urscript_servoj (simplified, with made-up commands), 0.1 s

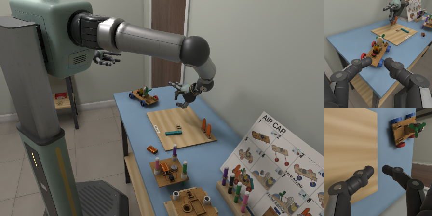R joints 84 76 -117 95 -33 35 49, 469 -335 114, 13 70 -70, 35 63 69, 13, tips 0 -16 145, 23 102 129, 0 15 146, -23 101 131. L joints 25 69 -49 103 -31 40 129, 478 180 200, 16 -95 -26, -99 -17 0, 19, tips 0 19 145, 23 -103 129, 0 -18 147, -23 -103 129. Torso joints 835. Base. Camera -479 -930 743, 69 51 -52, 60 -80 2
right: servoj([1.4632, 1.3331, -2.0420, 1.6640, -0.5711, 0.6028, 0.8488])
right: rq_move(229)
right: set_thumb([0.000, -0.016, 0.145])
right: set_index([0.023, 0.102, 0.129])
right: set_middle([0.000, 0.015, 0.146])
right: set_ring([-0.023, 0.101, 0.131])
left: servoj([0.4406, 1.1964, -0.8518, 1.7948, -0.5372, 0.6981, 2.2546])
left: rq_move(216)
left: set_thumb([0.000, 0.019, 0.145])
left: set_index([0.023, -0.103, 0.129])
left: set_middle([0.000, -0.018, 0.147])
left: set_ring([-0.023, -0.103, 0.129])
set_torso([0.835])
set_base([0.000, 0.000, 0.0000])

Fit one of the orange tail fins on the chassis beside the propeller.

right: servoj([1.5703, 1.3355, -2.0767, 1.6510, -0.7516, 0.5240, 0.5234])
right: rq_move(228)
right: set_middle([0.000, 0.014, 0.146])
right: set_ring([-0.023, 0.103, 0.129])
left: servoj([0.4405, 1.1954, -0.8526, 1.7945, -0.5370, 0.6982, 2.2545])
left: set_middle([0.000, -0.017, 0.147])
set_base([0.000, 0.000, 0.0004])
